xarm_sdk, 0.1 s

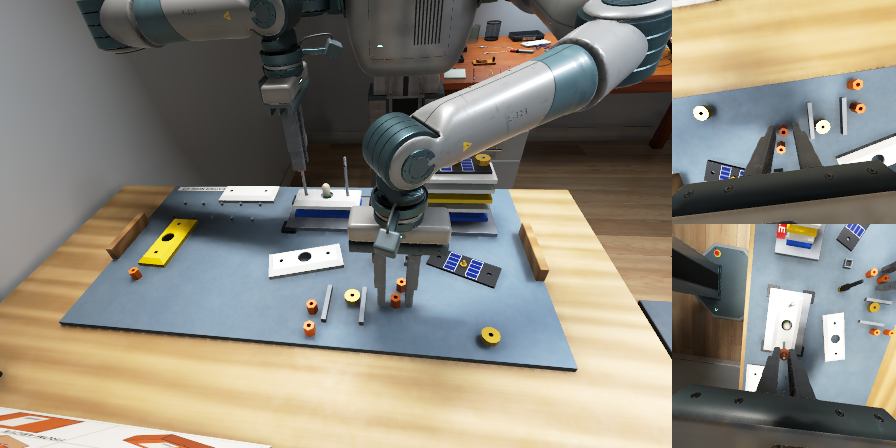R 471 -206 1008, 0 0 -100, 100 1 0, 15. L 696 -14 891, 0 -1 -100, 1 -100 1, 31. Base. Camera 1049 -15 1344, -75 -17 -64, -15 98 -9
right.set_servo_cartesian([471.5, -205.9, 1008.2, -180.0, 0.2, 90.4])
right.set_gripper_position(100)
left.set_servo_cartesian([696.2, -14.4, 891.3, 179.7, -0.1, 0.6])
left.set_gripper_position(206)
base.move(0.0, 0.0, 0.0)

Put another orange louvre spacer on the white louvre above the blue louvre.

right.set_servo_cartesian([471.9, -206.5, 964.5, -180.1, 0.1, 90.4])
right.set_gripper_position(61)
